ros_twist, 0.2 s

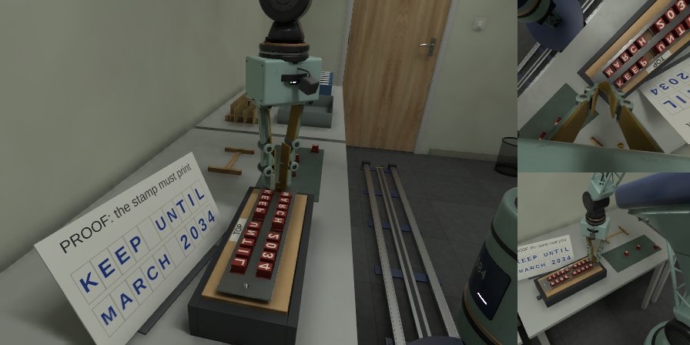R 598 10 107, 0 0 -100, 78 63 0, 25. Base. Camera 512 624 413, 18 -88 -43, -98 -21 3

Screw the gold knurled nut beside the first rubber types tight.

twist: {linear: {x: 0.000, y: 0.000, z: 0.000}, angular: {x: 0.00, y: 0.00, z: 0.00}}
gripper: {position: 0.020}
cmd_vel: {linear: {x: 0.000, y: 0.000}, angular: {z: 0.00}}
